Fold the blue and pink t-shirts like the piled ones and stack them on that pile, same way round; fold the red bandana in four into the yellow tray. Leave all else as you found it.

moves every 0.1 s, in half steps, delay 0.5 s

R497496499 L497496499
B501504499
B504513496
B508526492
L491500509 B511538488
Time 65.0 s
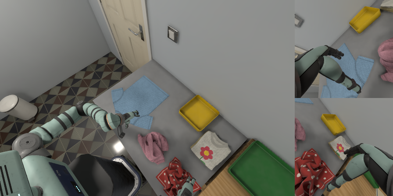C561 R514690239500600500569500572081t513490603i518589604m503590605e477623155 L451693323500600500431500428081t513510603i518411604m503410605e376680342

B514547485
B516554483
B518558482
B518559481
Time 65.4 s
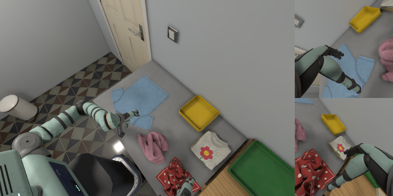C561 R513690240499600501570500572081t513490603i518589604m503590605e476623156 L450693325499600501430500428081t513510603i518411604m503410605e375680345

B517556482
B515550484
B512541487
B509531490
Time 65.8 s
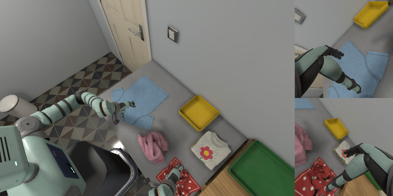C561 R501690255500600500573500568081t513490603i518589604m503590605e463623170 L442693342500600500427500431081t513510603i518411604m503410605e370680362

B505519494
hold
hold
hold
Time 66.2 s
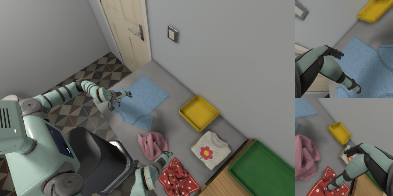C561 R490690270500600500576500564081t513490603i518589604m503590605e446623187 L436694360500600500424500435081t513510603i518411604m503410605e365680384

hold
hold
hold
hold
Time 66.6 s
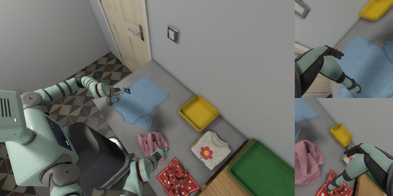C561 R487690274500600500577500563081t513490603i518589604m503590605e440622194 L434694365500600500423500437081t513510603i518411604m503410605e363680393

hold
hold
hold
hold
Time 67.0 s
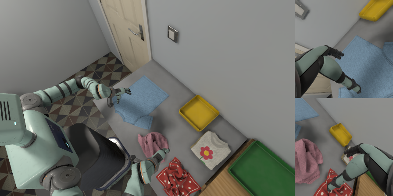C561 R487690273500600500577500563081t513490603i518589604m503590605e441623194 L435694365500600500423500437081t513510603i518411604m503410605e363680392

R497494502 L497496502
Re498506501 Le506502503
Re496510500 L496494500e511504508
R497496499e492512502 Le513504511
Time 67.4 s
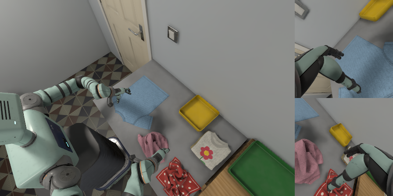C561 R488690273500600500577500563081t513490603i518589604m503590605e441623194 L435693364500600500423500437081t513510603i518411604m503410605e363680392

Re489512501 Le517500514
R496494500e489516501 Le519500517
Re488518502 L497494499e520496519
Re486520503 Le521494521
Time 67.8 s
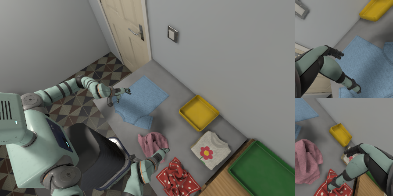C561 R487690273500600500577500563081t513490603i518589604m503590605e440624194 L435693364500600500423500437081t513510603i518411604m503410605e364680393

Re484524504 Le520492523
Re484526504 Le520490523
Re485528506 Le518490520
Re485528506 Le517490518
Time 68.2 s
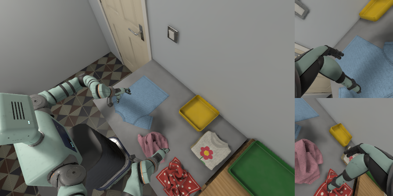C561 R487690273500600500577500563081t513490603i518589604m503590605e438626194 L435693364500600500423500437081t513510603i518411604m503410605e367680396

Re486532508 Le514490517
Re488534507 L496496500e513492516
Re489536509 Le514496513
Re492534507 Le512498509
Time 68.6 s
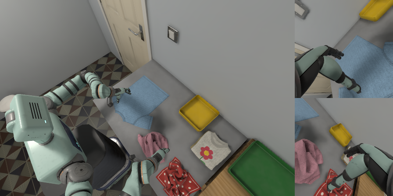C561 R487690273500600500577500563081t513490603i518589604m503590605e434630195 L435693364500600500423500437081t513510603i518411604m503410605e371678401

R497498499e495530507 Le509500509
R497498499e498522505 L497498499e507502505
Re501518506 Le506506503
hold
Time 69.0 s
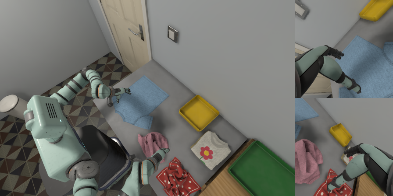C561 R487690273500600500577500563081t513490603i518589604m503590605e430637196 L435693364500600500423500437081t513510603i518411604m503410605e374676405

hold
hold
hold
hold
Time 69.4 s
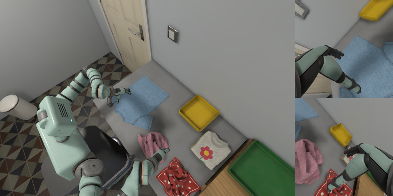C561 R487690273500600500577500563081t513490603i518589604m503590605e427644197 L435693364500600500423500437081t513510603i518411604m503410605e376674407

hold
hold
B505499500
B515498500
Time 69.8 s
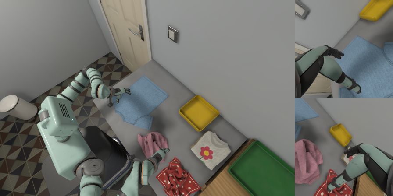C561 R487690273500600500577500563081t513490603i518589604m503590605e427644197 L435693364500600500423500437081t513510603i518411604m503410605e377674407

B523497500
R507504508 B523497500
B513498500
hold
R480486488
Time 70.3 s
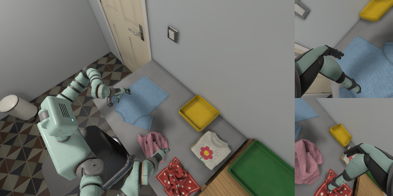C561 R489689274500600500577500563081t513490603i518589604m503590605e429644199 L436692365500600500423500437081t513510603i518411604m503410605e379675408

hold
hold
hold
hold
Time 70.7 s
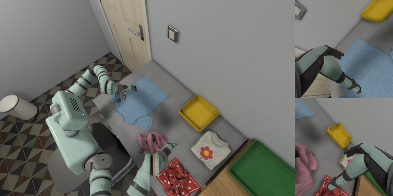C561 R497691279499600500577501563081t513490603i518589604m503590605e434644202 L444694370499600500423499437081t513510603i518411604m503410605e384674412

hold
hold
hold
R497498524499496498500 L502498492500504500500t500499500
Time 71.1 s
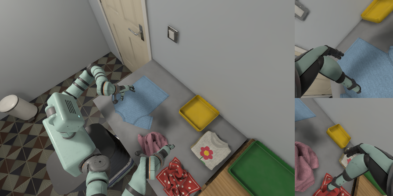C561 R495690278500600500577500563081t513490603i518589604m503590605e435644202 L443693369500600500423500437081t513510603i518411604m503410605e384675412

R500502550499492498500 L508500486500508500500
R500504562499488498500t500505501i500497501m500498500 L511502483500510500500t500496501i500503501m500502500e513506490
R497502565501486497500t500502501i500498501 L511502478500510500500t500498501m500503500e513504490
R498502570500486496500t500505501i500496501m500497500 L509500475500512500500e513504490
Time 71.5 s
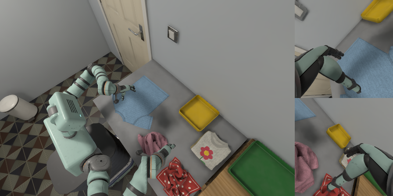C561 R495690278500600500577500563081t513490603i518589604m503590605e434644202 L442693369500600500423500437081t513510603i518411604m503410605e384675412

R498504574500486496500t500501500 L509502475499512498500t500499500i500502500m500502500e511504491
R497508577500484496500i500499500m500498500e630626558 L511504475499512498500m500502500e511508491
R501510580500484496500t500501500m500497500 L513506474500514500500t500498500i500502500m500503500e515510490
R499510585500482496500t500504501m500499500 L514508472500516500500t500495501i500502501m500502500e517518486
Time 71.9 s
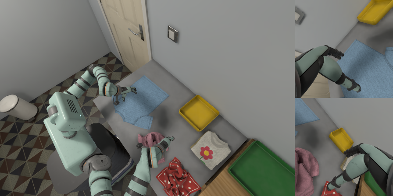C561 R495691288501600499573500569081t513492604i518588605m503589605e443645205 L445694366499600500419500441081t513508604i518412605m503411605e386675410

R497510589500480496500t500509502i500501500m500498501 L511508471500516500500t500497500i500503500m500503500e521528484
R494510588499480494500t500502500i500501499m500497500 L511508471499516498500t500496501m500501500
R494514588499480494500t500501500i500501499m500495500 L513512470499518498500t500493501i500505500m500502500
R497518589499478494500t500499499i500501499 L514514472500518500500t500499500i500501500m500503500
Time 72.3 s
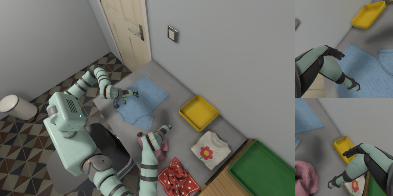C561 R496693307504600499563498577077t513494604i518582607m503586605e473670218 L448695359500600500413500450079t513506604i518416605m503415605e390675407

R499520585499478494500t500501500i500502499m500496500 L514516472500518500500t500495500i500503500
R500522582501478493500t500502499i500503498 L513518470499518498500t500502499i500501500
R499522581501476493500t500503500i500501498m500496500 L512518473499520498500t500499500i500502500m500502500
R498524579499476494500t500505500i500504499m500498500 L512520473500520500500t500489500i500508500m500505500e514556476
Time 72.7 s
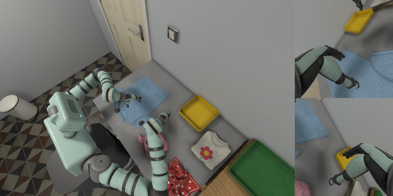C561 R496696326508600498551498586070t513499605i517580607m503582605e485682239 L452698353500600500408500462071t513501605i518419605m504417605e394681403

R499526576499476494500t500501500i500506498m500498500 L512522473500520500500t500497500i500504500e512556473
R501528572501476493500t500502500i500500499m500497500 L511524475499520498500i500501500m500501500e509554475
R501528568501476493500t500503500i500493499m500496500 L512524477499520498500t500493500i500504500m500504500e505552476
R501530564499476494500t500502500i500497501m500499500 L511526478500520500500t500502500i500499500m500501500e504550477
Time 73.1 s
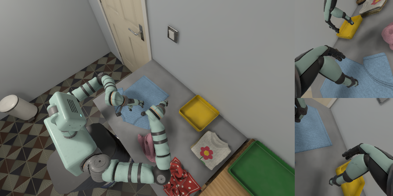C561 R497701345512599499536497593065t513501605i517580607m504578605e488689257 L455703346500600500403500476066t513499605i518422606m504420605e398689399

R502528558499478494500t500510500i500496501m500497500 L511524478500520500500t500495500i500504500m500503500
R502530554501478493500t500503500i500497500m500497500 L509526479499518498500t500502499i500500499m500502500
R504530548501476493500t500503500i500493499m500495500 L508526482499518498500m500501500
R504530544499476494500i500494499 L506526483500520500500t500490499i500507500m500505500
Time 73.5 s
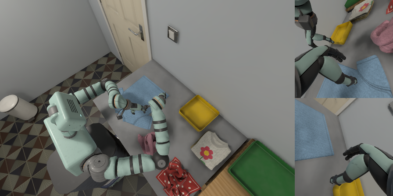C561 R498706360516599500521497598063t513503605i517581606m504575605e488693269 L458708341500600500401500489058t513495605i518426606m504423605e400697395

R503528539500478496500t500505500i500502500m500498500 L507526484500518500500t500497500i500504500e494524494
R503528535500480496500t500515498i500497500m500495499 L508526486499518498500m500505500e493510504
R503526530499480494500t500503500i500496500m500496500 L507524487499518498500t500497500i500503500m500502500e493504508
R502526524499480494500i500494500 L505524488500516500500t500491499i500506500m500502500e495510503
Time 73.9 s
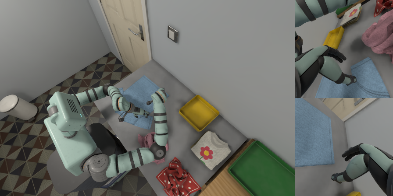C561 R499714374520598502501498600051t513509605i517574606m504571605e484699283 L462715336500600500400500505052t513492605i517429605m504426605e400708389

R503526521500482496500 L504524491500514500500t499500500i500501500m500501500
R503524519501488497500i501497500 L504522491500510500500t500502500m500503500
R502524515 L505524493
R500524512 L503524494499502498500t500502500e494510501
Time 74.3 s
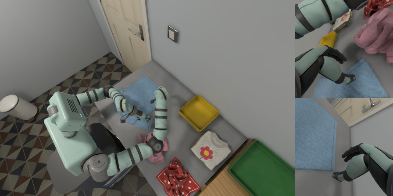C561 R500721382523597504484499599038t513518604i517571606m504567605e481701290 L464721333500600500402500519043t513488605i517433605m504431605e399711389

R501524511 L502524495e494498510
R500524509 L500524496e494502506
R499524507 L500524496
R500522504 L501522497
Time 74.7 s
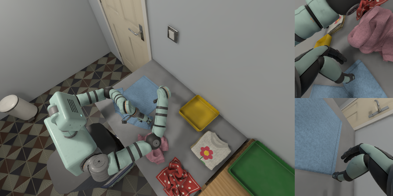C561 R502726386524597506475500597041t513513605i518567606m504566605e479703294 L465726331500600500404500526039t513486604i517435605m504433605e399713388

R499518503 L499520498
L499510498
hold
hold
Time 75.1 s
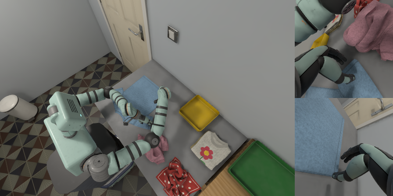C561 R502733389524597506475500597040t513513605i518566606m504566605e477705296 L466732330500600500404500527040t513487604i517434605m504434605e398714389

hold
R497498499
hold
L496494500
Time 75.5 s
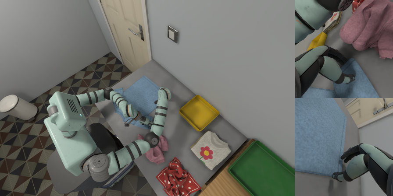C561 R503736389525597506475500597040t513513605i518566606m504566605e476707297 L467736330500600500404500527040t513487604i517434605m504434605e397717388

hold
hold
L497496499
hold
hold
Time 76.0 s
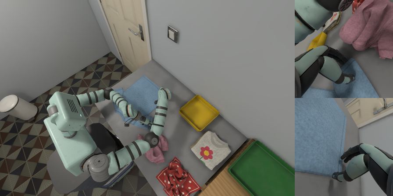C561 R503736389525597506475500597040t513513605i518566606m504566605e476707297 L467736330500600500404500527040t513487604i517434605m504434605e397717388

R497500499 L497500499
R496504500 L497506499
R494508501 L497510499
R494510501 L497510499
R496510500 L498508501
R496506500 L498506501
R496502500 L497502499
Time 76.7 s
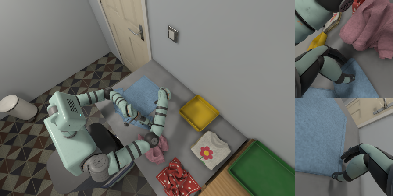C561 R503737389525597506475500597040t513513605i518566606m504566605e476707297 L466736330500600500404500527040t513487604i517434605m504434605e397717388

L497500499
hold
R497502499
Rt500502500i500498500m500498500 Lt500498500i500502500m500502500
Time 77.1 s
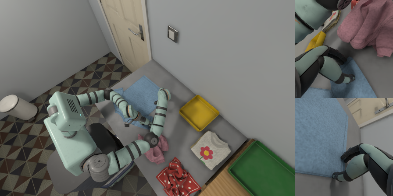C561 R502739390525597506475500597040t513513605i518566606m504566605e475708297 L466739330500600500404500527040t513487604i517434605m504434605e396719388

Rt500505499i500497499 Lt500495500i500503500
Rt500510498i500493499m500496499 Lt501489498i500507499m500503499
Rt501512498i500491499m500496499 Lt501486498i500509499m500505499
Rt501510498i500492499m500496499 Lt501487498i500508499m500505499
Rt500508498i500493499m500496499 Lt500492499m500505500
Rt500505499m500496499 Li500503500m500504500
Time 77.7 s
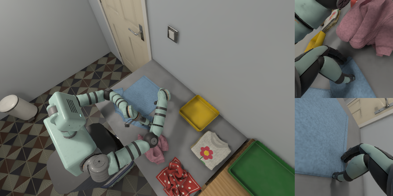C561 R502740390525597507476499597039t513513605i517565605m504565605e475708297 L466740330500600500404500527039t513486604i517435605m504435605e396719388

Rt500502500m500497500 Lt499500500
Rt500502500i500497500m500498500 Lm500502500
Rt500505499i500495499m500497500 Lt500502501
Rt500507499i500494500m500496500 Lt500501500i500501500m500502500
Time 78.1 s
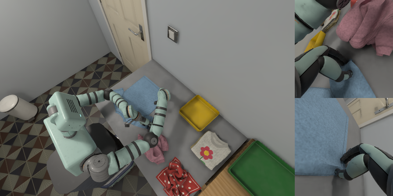C561 R502740390525597507475499597021t514525603i517557604m504560604e475708297 L466740330500600500404500527018t514473603i517444604m504440604e396719388

Rt501509498i500493499m500495500 Lt500496500i500504500m500503500
Rt501510497i500493498m500495499 Lt501493498i500505499
Ri500493498m500495499 Lt501487496i500509498m500505499
Lt501486495i500510497m500506499
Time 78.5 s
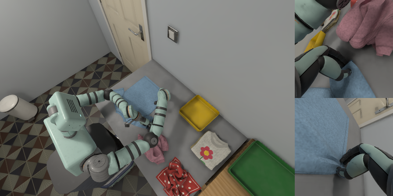C561 R502740390525597507475500597013t514529602i517553603m504556604e475708297 L466740330500600500404500527015t513472603i517446604m504444604e396719388

Lt501489496m500506498
Rt501509497i500492498m500497500 Lt501487494i499510496m500506498
Rt501511496i500490497m500496499 Lt501486494i499511496
Rt501514494i500488496m500495499 Lt502485493i499512495m500505498
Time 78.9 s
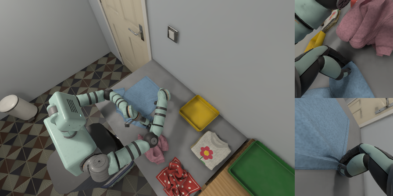C561 R502740390525597506475500597001t514535601i517548603m504550603e475708297 L466740330500600500404500527005t514466601i517451604m504447604e396719388

Rt502517492i500486494m500495498 Lt502483492i500514494m500506498
Rt502518492i499485494m500495498 Lt502482492i500515494
Rt502519491m500495498 Lt502482491m500506498
Ri498485493m500495498 Lm500507498
Rt503519491i500484493 Lt501481490i497516493
Rt503519490i499483493m501494498
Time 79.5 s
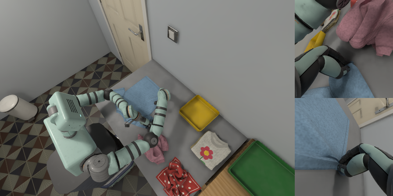C561 R502740390525597507475500597000t514536602i517548604m504547603e475708297 L466740330500600500404500527000t514464601i517451604m504452603e396719388

Lt501480490i497517493m501506497
Rt503519491i495487494
Rt503519490i497486493m500494497
Rt503520490i496485493m500493497 Li503518492
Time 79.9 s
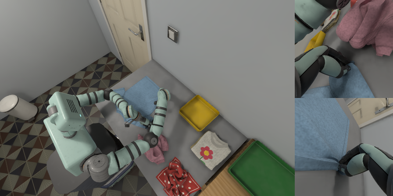C561 R502740390525597507475500597000t513536602i517547604m503545603e475708297 L466740330500600500404500527000t515463602i520451605m503453604e396719388

Rt503520490 Lm500506497
hold
hold
hold
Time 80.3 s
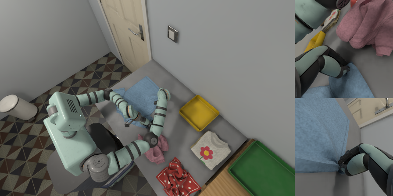C561 R502740390525597507475500597000t512537602i520544604m504545604e475708297 L466740330500600500404500527000t513464602i514451605m503454604e396719388

Rt503521489m500492496
Le504474516
Le509436534
Le514414538
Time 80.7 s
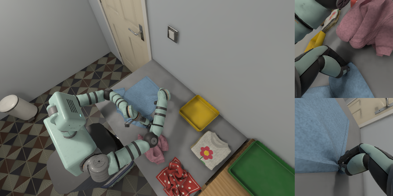C561 R502739390525597507475500597000t513538602i521544604m504545604e475708297 L466740330500600500404500527000t513464602i513451605m503455604e396719388

Le513406532
Le512404521
Le510408510
Le506440503
hold
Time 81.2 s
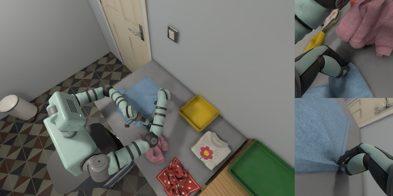C561 R502739390525597507475500597000t513538602i521544604m503545604e475708297 L466740330501600500404501527000t513464602i513451605m503455603e397712391

hold
hold
R497498499499498498500 L498488501500502500500
R497496499498498497500 L498478501499504498500
